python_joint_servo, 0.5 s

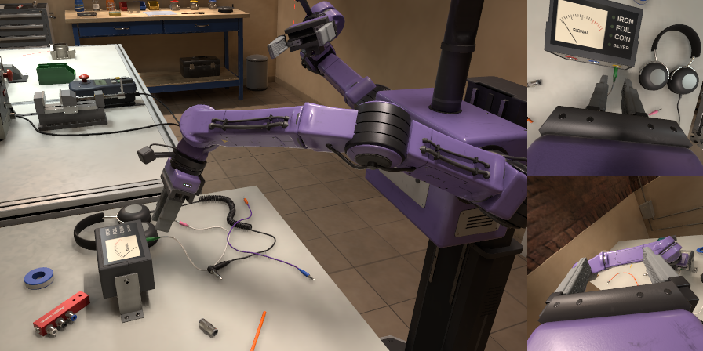R joints 143 72 88 136 88 36 48, 377 -62 447, 61 79 -7, 74 -60 -32, 94. L joints 118 -3 53 58 92 74 39, 669 -6 115, 44 4 -90, 10 -100 0, 27. Torso joints 667. Base. Camera 692 800 610, -25 -86 -45, -96 27 2
right.servo_j([2.501, 1.257, 1.543, 2.367, 1.540, 0.636, 0.837])
right.gripper.move(0.094)
left.servo_j([2.061, -0.052, 0.926, 1.005, 1.597, 1.291, 0.677])
left.gripper.move(0.027)
torso.move(0.667)
base.move(0.000, 0.000, 0.000)

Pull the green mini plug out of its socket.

left.servo_j([1.966, -0.082, 0.910, 0.915, 1.582, 1.251, 0.663])
